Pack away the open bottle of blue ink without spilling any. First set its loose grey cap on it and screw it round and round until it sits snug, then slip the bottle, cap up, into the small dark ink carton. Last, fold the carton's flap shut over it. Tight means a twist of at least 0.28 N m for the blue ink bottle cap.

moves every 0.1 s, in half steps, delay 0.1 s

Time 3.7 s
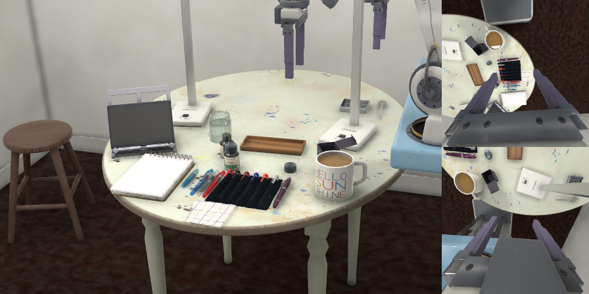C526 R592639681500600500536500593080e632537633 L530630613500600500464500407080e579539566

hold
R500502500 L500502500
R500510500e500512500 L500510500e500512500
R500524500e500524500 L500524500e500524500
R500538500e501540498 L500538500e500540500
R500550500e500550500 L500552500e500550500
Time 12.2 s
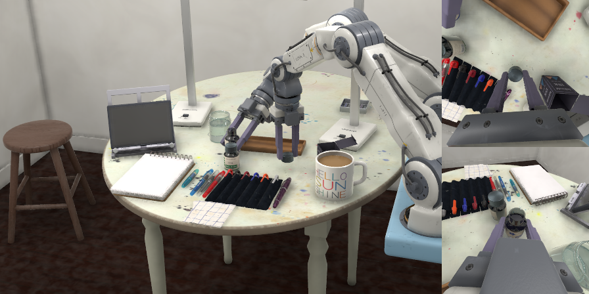C526 R494709685442557442429500570042e574626685 L529706665500600500595500530032e563614606

R594492451500490500500 L479416512
R593504448500490500500 L482436512500498500500
R583518456 L477462523500498500500
R570528467498494499500 L466482537
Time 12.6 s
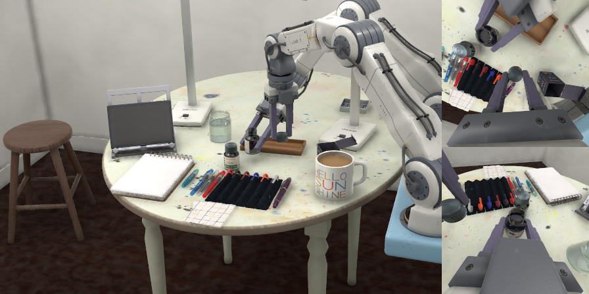C526 R508709677445557439426499567042e579618683 L526694667500600500595500531032e562614606

R549532479 L455500554500496500500
R530532489501496498500 L449510562
R515522493501498498500 L460524550
L476534530
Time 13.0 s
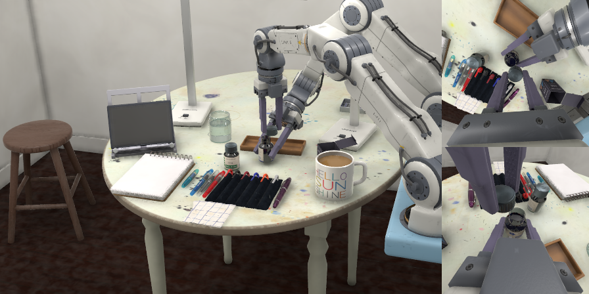C526 R515714675447558438424500565042e580618684 L518696676500600499595500532032e557628613

L489528512
L497518505
R500500500
hold
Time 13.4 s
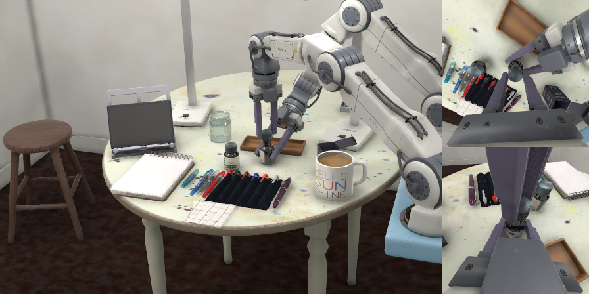C526 R515714674447558438424500565042e580618684 L517699677500600500595500532032e556631615

L500500500
hold
L500500500
L501504498
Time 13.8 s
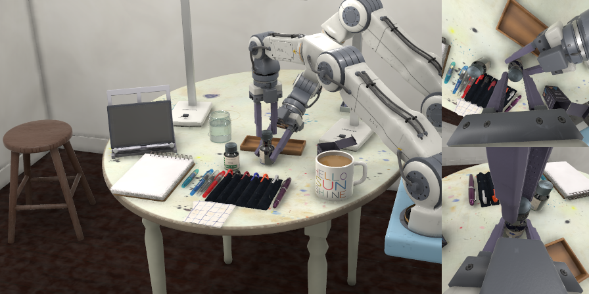C526 R515714675447558438424500565042e580618684 L517699677500600500595500532032e556631615

L501506498
L501508498
L501508498
L500510500
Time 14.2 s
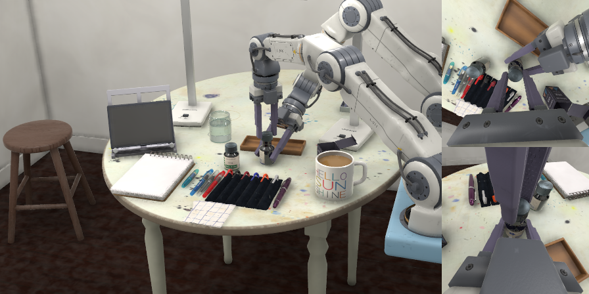C526 R515714675447558438424500565042e580618684 L517700677500600500595500532032e556631615

hold
hold
L500506500
hold
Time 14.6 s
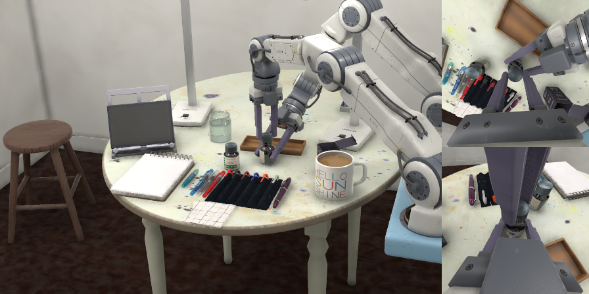C526 R515714675447558438424500565042e580618684 L517701677500600500595500532032e556631615

hold
hold
L500506500
L500510500
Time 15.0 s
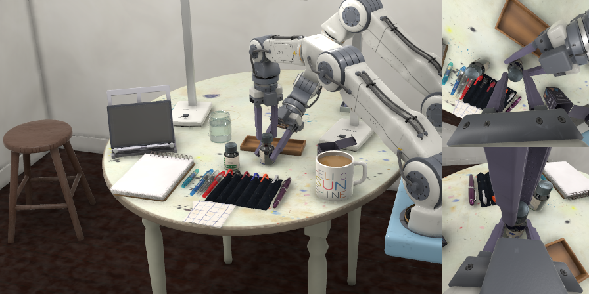C526 R515714675447558438424500565042e580618684 L517701677500600500595500532032e556631615

L500514500
L500514500500506500500
L500510500500534500500
L500506500500568500500
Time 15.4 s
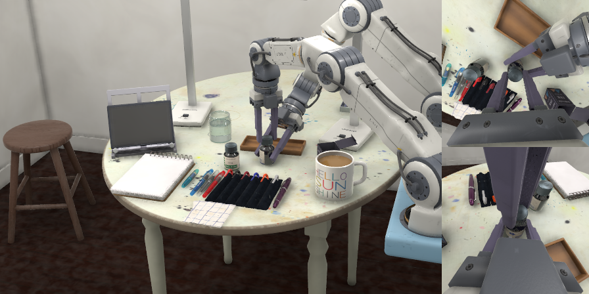C526 R515715675446557438424500565042e580618684 L517703677500600500596500528032e556631615

L498502499500602500500
L498502499500626500500
L498502499500640500500
L498502499499646502500
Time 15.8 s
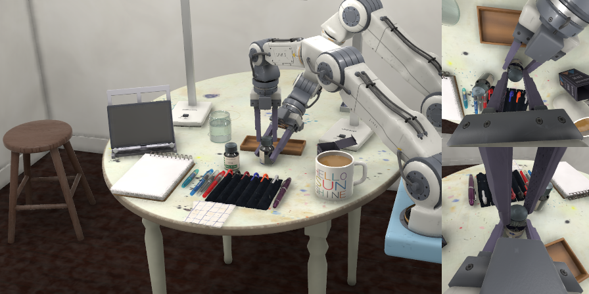C526 R515715675447558438424500565042e580618684 L517703677500600500595500468032e555631615

L498502499499646502500
L499502502499648502500
L499502502499648502500
L499502502499648502500
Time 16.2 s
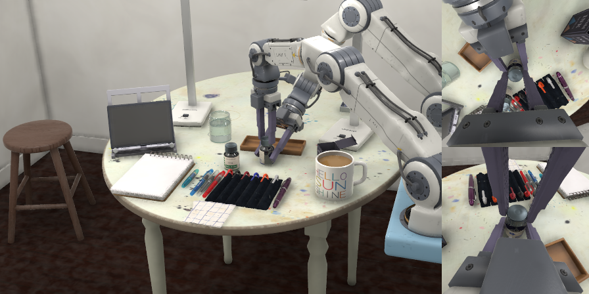C526 R515715675446557438424500565042e580618684 L517703677500600500543500410032e555631615

L499502502500648500500
L499502502500648500500
L499502502500648500500
L499502502499648502500
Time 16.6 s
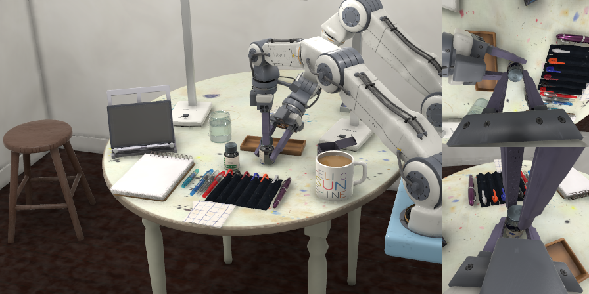C526 R515714675446557438424500566042e580618684 L517703677501600500455500411032e555632615

L500502500500648503500
L500502500500648503500
L500502500500648500500
L500502500499646502500
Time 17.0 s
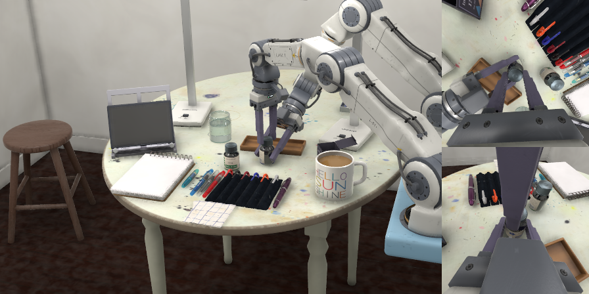C526 R515715675446557438424500566042e580618684 L517703677500600500408500461032e555632615

L500500503499646502500
L502500501500648503500
L502500501500648500500
L502500501500648500500
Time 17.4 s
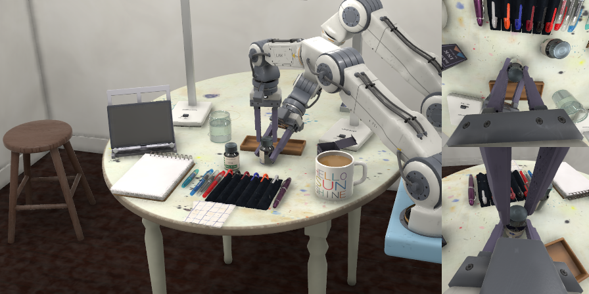C526 R515714675446557438424500565042e580618684 L517703677500600500408500539032e555632615

L500500500500648500500
L500500500502648501500
L500500500502648501500
L500500500502648501500
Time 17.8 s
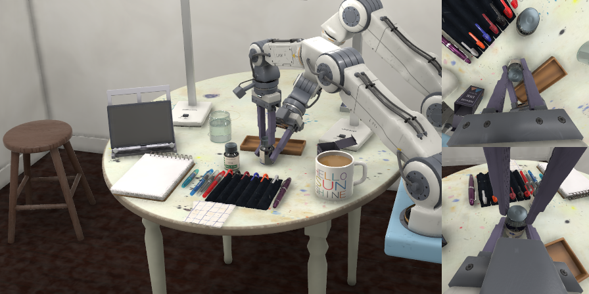C526 R515714675446557438424500565042e580618684 L517704677500600500474500597032e555632615

L500500500500648500500
L500500500500646500500
L500500500500636500500
L500500500500620500500
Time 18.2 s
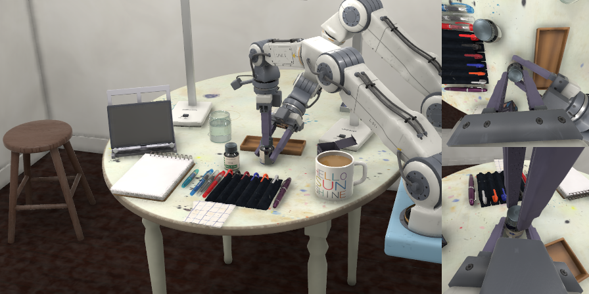C526 R515714675447557438424500565042e580618684 L517704677500600500542500591032e555632615

L500500500500582500500
L500500500500546500510
hold
hold
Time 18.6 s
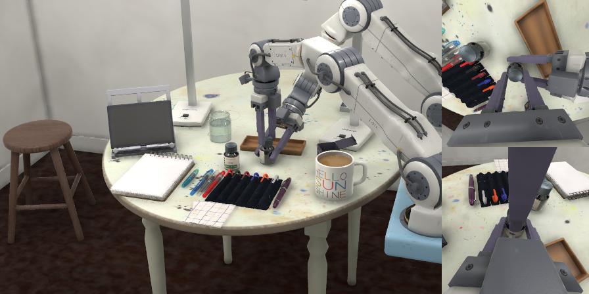C526 R515714675447558438424500565042e580618684 L517704677500600500571500570042e555632615

hold
L501500498500494500500
L500496500500466500500
L500492500500428500500
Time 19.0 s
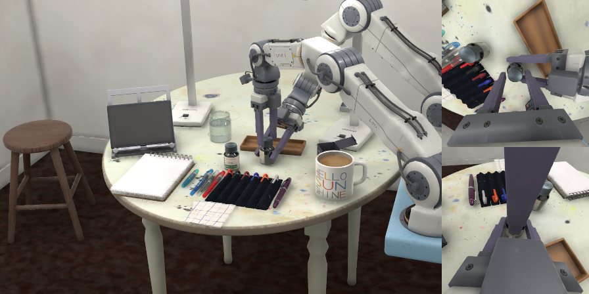C526 R515714675447558438424500565042e580618684 L517704677500600500569500573042e555632615

L499488502500392500500
L500490500500366500500
L500492500500354500500
L500496500500348500500
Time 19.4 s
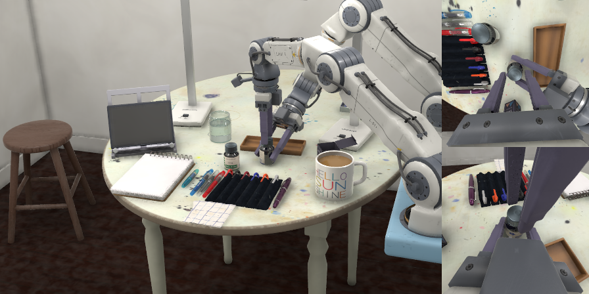C526 R515714675447558438424500565042e580618684 L517702677500600500501500600042e555631615

L500498500500346500500
L500500500500346500500
L500500500500346500500
L500500500500346500500
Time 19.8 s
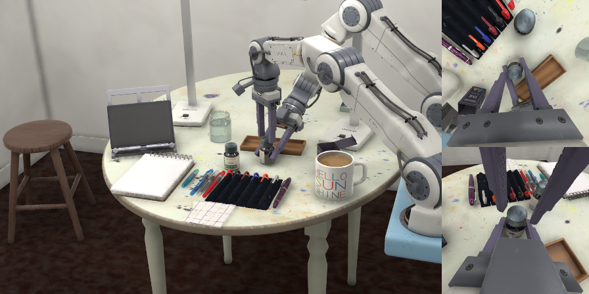C526 R515714675447558438424500565042e580618684 L517702677500600500433500575042e556631615

L500500500500344500500
L500500500500346500500
L501500498500356500500
L501498498500374500500
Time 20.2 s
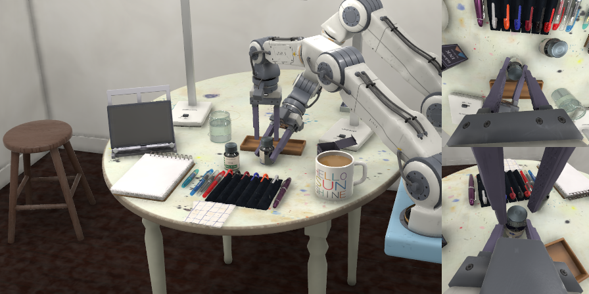C526 R515714675447558438424500565042e580618684 L517702677500600500400500492042e556631615

L501498498500414500500
L500498500500452500460
L500500500500480500460
L500500500500494500463
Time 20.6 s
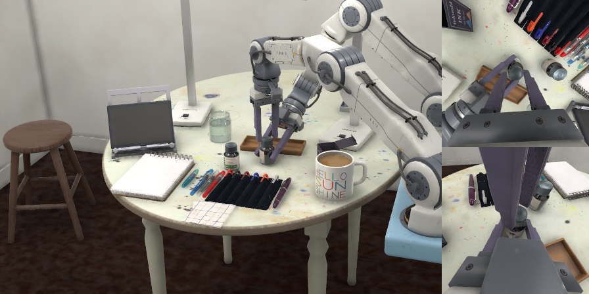C526 R515714675447558438424500565042e580618684 L517702677500600500407500463030e556631615

hold
L500500500500506500500
L500500500500536500500
L500500500500572500500
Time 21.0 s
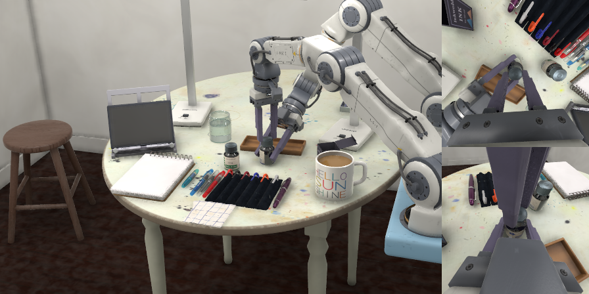C526 R515714675447558438424500565042e580618684 L517702677500600500404500471030e556631615

L500500500500610500500
L500500500500632500500
L500500500500646500500
L500500500500652500500
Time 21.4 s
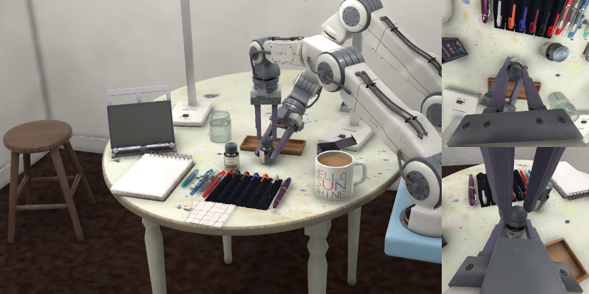C526 R515714675447558438424500565042e580618684 L517702677500600500405500530030e556631615

L500500500500654500500
L500500500500654500500
L500500500499654502500
L500500500499656502500
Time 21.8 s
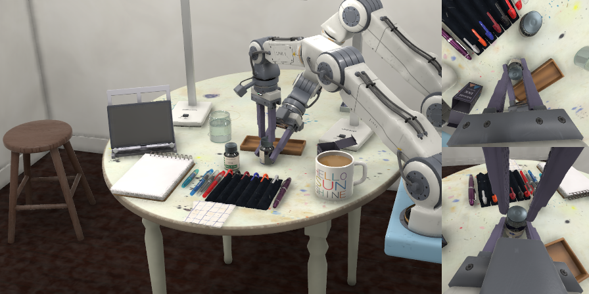C526 R515714675447557438424500565042e580618684 L517702677500600500459500591030e556631615

L500500500499656502500
L500500500500654500500
L500504500500644500500
L498504499500626500500
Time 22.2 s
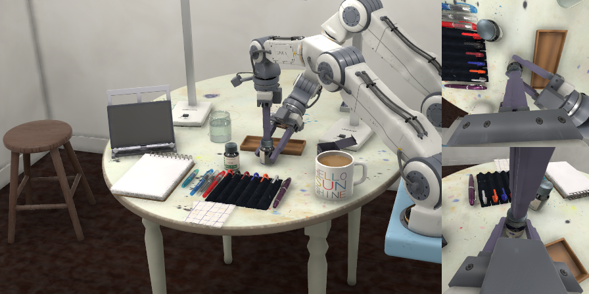C526 R515715674447558438424500565042e580618684 L517701678500600500540500592000e556631615

L500504497498584499500
hold
hold
hold
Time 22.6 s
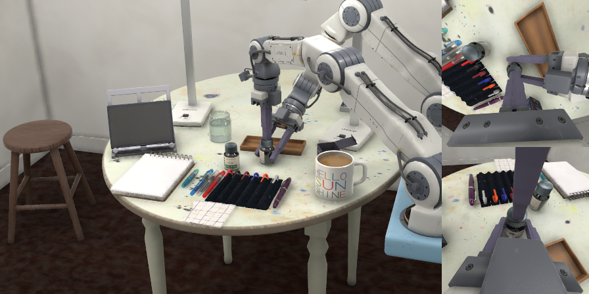C526 R515715674447558438424500565042e580618684 L517701678500600500570500571000e556632615

hold
hold
R500500500 L500500500500500500500
hold
hold
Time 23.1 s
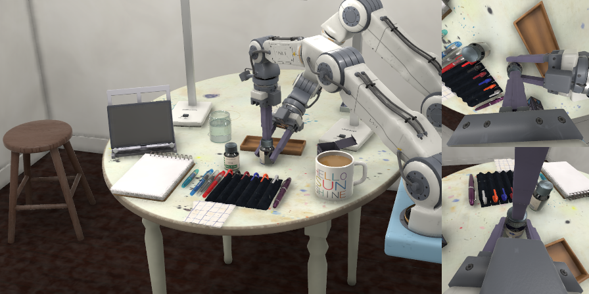C526 R515715674447558438424500565042e580618684 L517701678500600500571500571000e556632615

hold
hold
L500498497500482500540
L500496497500464500540
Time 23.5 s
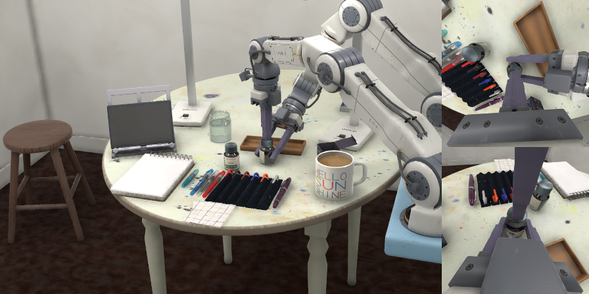C526 R515715674447558438424500565042e580618684 L518701678500600500569500572015e556631615

L500496497500448500527
L501498498500444500500
L501506498500458500500
L500512500
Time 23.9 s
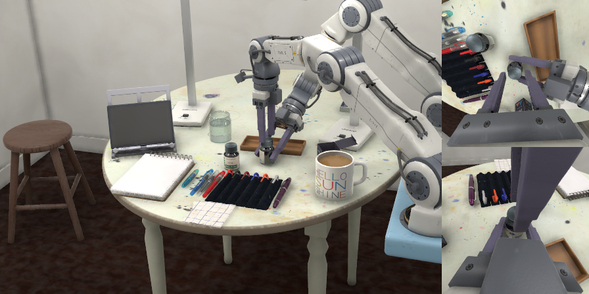C526 R515715674447557438424500565042e580618684 L517702677500600500546500589042e556631615

L500512500500490500500
L500508500500496500460
L500502500500498500460
L500500500500500500466
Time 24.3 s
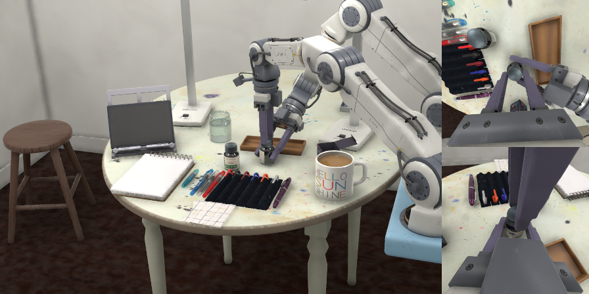C526 R515715674447558438424500565042e580618684 L517703677500600500543500590031e556631615

hold
L500500500500504500500
L500500500500520500500
L500500500500538500500
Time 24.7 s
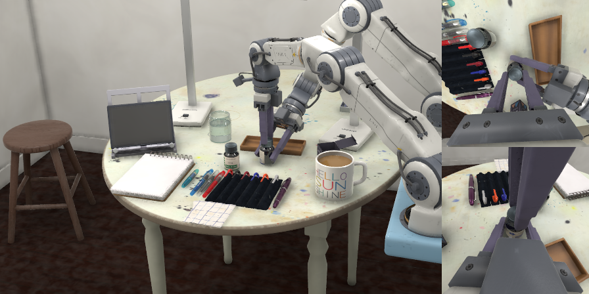C526 R515715675446558439425500566042e580618684 L517703677500600500547500589031e556631615

L500500500500554500500
L500500500500560500500
L500500500500548500500
hold
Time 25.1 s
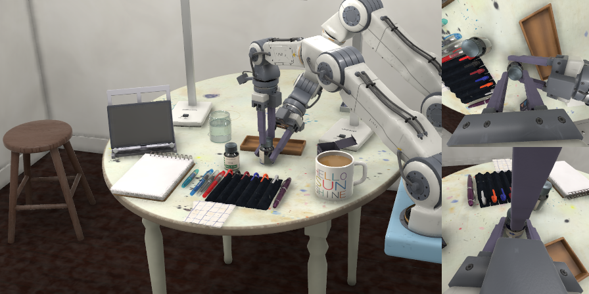C526 R515715675446558439425500567042e580618684 L518703677501600500567500574031e555631615

hold
hold
hold
hold
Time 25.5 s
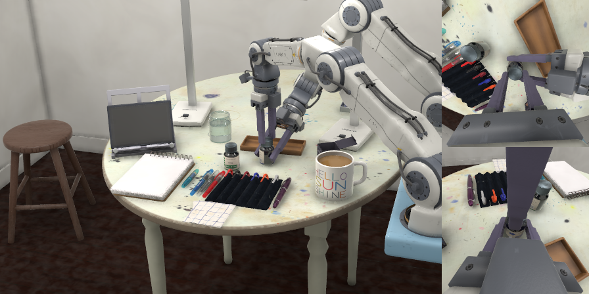C526 R515715675446558439425500567042e580618684 L517703677501600500570500571031e555631615

R501500498500496500519
hold
hold
hold
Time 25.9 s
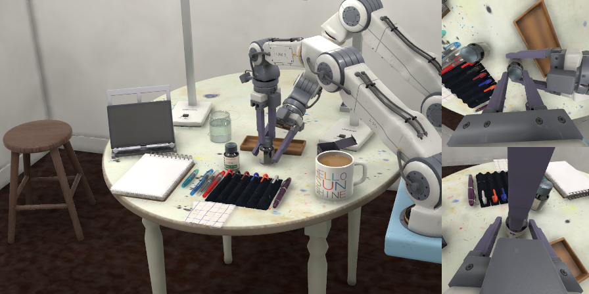C526 R515715674446558438425500566061e580618684 L517703677500600500572500570031e555631615

R505492506500504497500
R515478520496512492500
R530460531490526483500
R543448533482542470500
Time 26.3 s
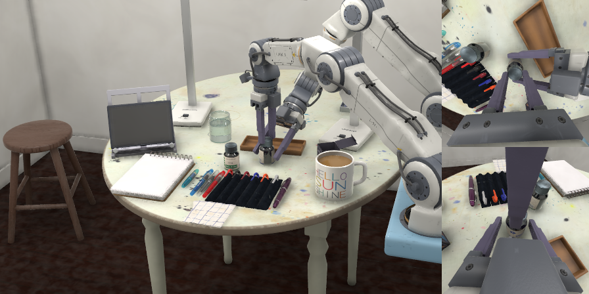C526 R517712677445558440428504569061e582616684 L517703677500600500572500570031e555631615

R559446524476556454500 L504490501500498500500
R577448508472568436500 L511470498500494500500
R597454495473572424500 L531446498500482500500
R614462485477572418500 L557426496500468500500
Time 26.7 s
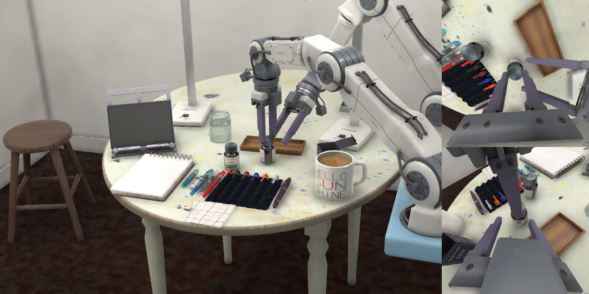C526 R528704679446567450460532586061e593604677 L519700677501600500569500572031e556629614

R627468487485572418500 L588418494500452500500
R636474498496572419500 L613420489500440500500
R642474517507572424500 L627426480500432500500
R644470539517574431500 L632434469500426500500
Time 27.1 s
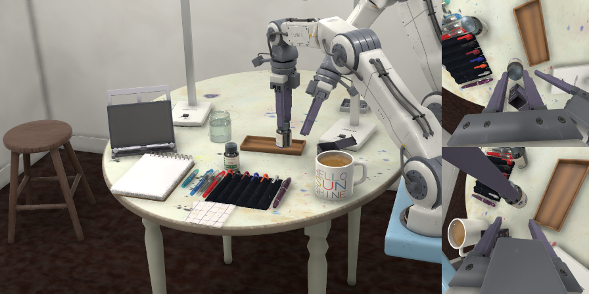C526 R548699678462586465513543589061e606592662 L534687676500600500546500589031e566616610

R642464559526574440500 L624442453498426499500
R639456577533576450500 L607452439498428499500
R633450585536576459500 L584464430498434499500
R628446589538578471500 L559480427500444500500
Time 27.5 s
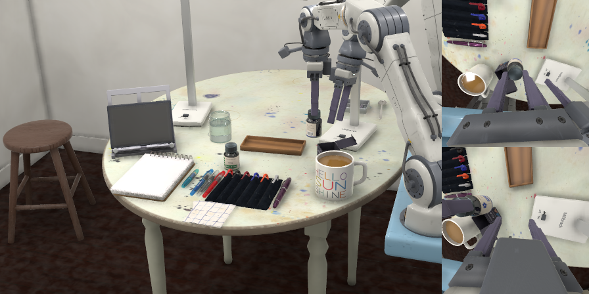C526 R573692690482598494563516576061e620587648 L554678666500600500504500600031e577603599

R611446582537570479500 L538496436500456500500
R591454565529558486500 L521514453500472500500
R564466545520540492500 L510520473498484499500
R536482525
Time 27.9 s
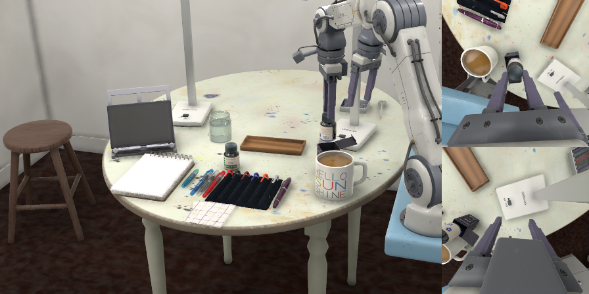C526 R586685699489599512583502556061e628586638 L557680659500600500488500599031e581597592

R516492512505510496500
hold
hold
L500500500
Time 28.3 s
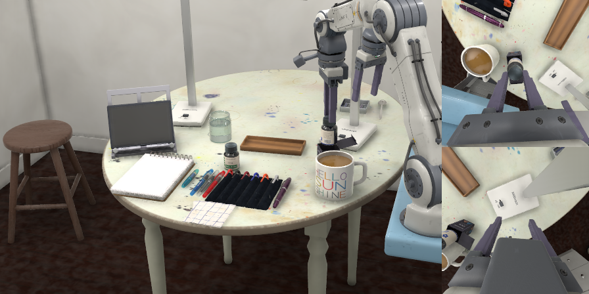C526 R588684701491598515585499553061e628586637 L557681658500600500487501599031e580597592

hold
L498508499
L498514499
L498516499
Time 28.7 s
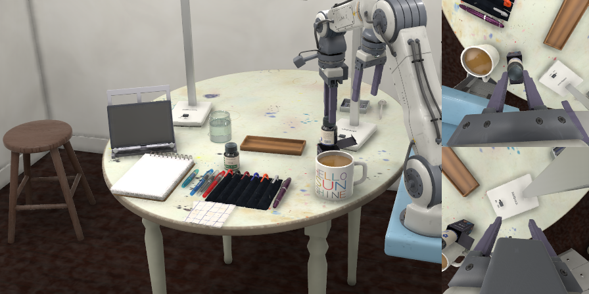C526 R588684701492599515585499553061e628586637 L557682658500600500487501599031e580598592

L498514499
L501512498
L500510500
L500506500
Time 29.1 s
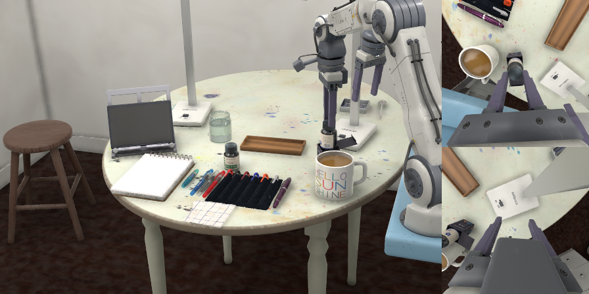C526 R588684701492599515585499553061e628586637 L557684658500600499487501599031e580598592

hold
hold
hold
L500518500
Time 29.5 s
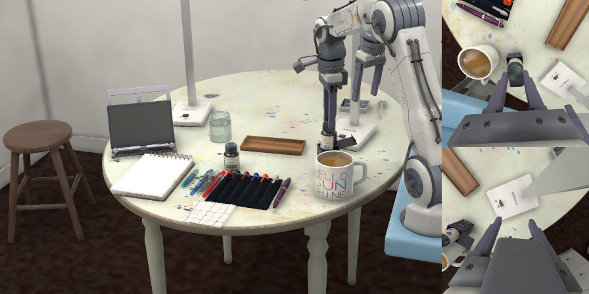C526 R588684701492599515585499553061e628586637 L557684658500600500487501599031e580598592

L500538500
L501560498
L501568498
L501560498
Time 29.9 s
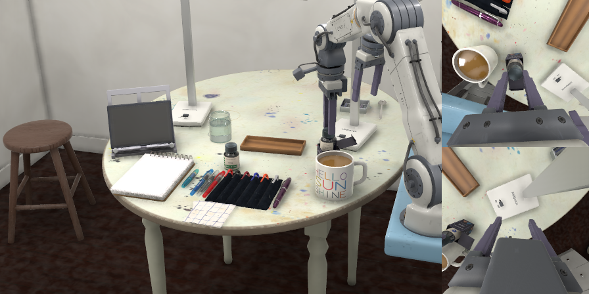C526 R588684701492599515585499553061e628586637 L557692658500600499487501599031e579599595

L500548500
L500534500
L500526500
L500516500
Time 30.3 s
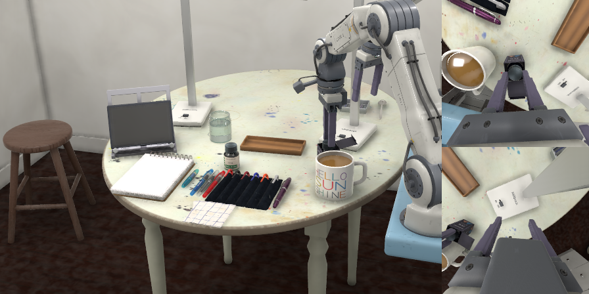C526 R588684701492599515585499553061e628586637 L557699658500600500487500599031e578601597

L500508500502500501510
L500502500502500501508
hold
hold
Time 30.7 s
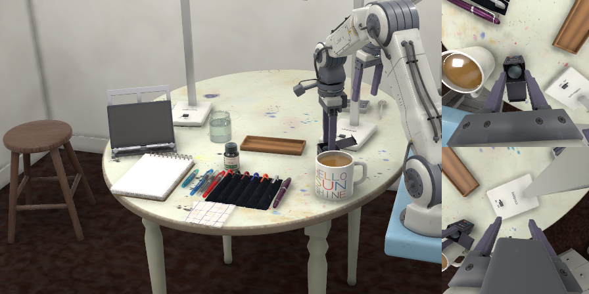C526 R588684701492599515585499553061e628586637 L557700658500600500487500599039e578601597

hold
hold
L509486501500500500461
L520472502
